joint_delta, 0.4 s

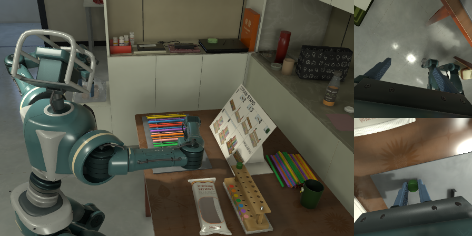R joints 84 29 -95 77 -93 80 -11, 542 -156 789, 0 1 -100, -86 51 0, 25. L joints 2 103 8 110 106 -94 21, 353 440 972, 0 0 -100, 0 -100 0, 110. Torso joints 303. Base. Camera -355 -1002 1766, 59 62 -52, 74 -67 4

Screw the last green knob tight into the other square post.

R568520533526542578502476 B500500500
